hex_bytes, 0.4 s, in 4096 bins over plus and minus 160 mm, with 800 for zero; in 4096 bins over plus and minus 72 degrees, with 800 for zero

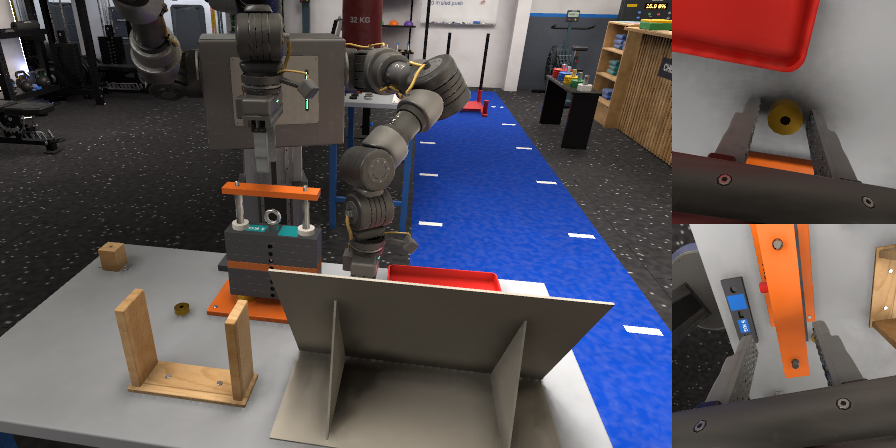R -123 277 827, 0 100 0, -8 0 -100, 51. L 65 575 813, 0 100 -1, -18 -1 -98, 43. Base. Camera 591, 1 44 90, 100 -1 0

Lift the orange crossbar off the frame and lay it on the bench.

8068149D47F680583B8978008008008008008009B8800800800
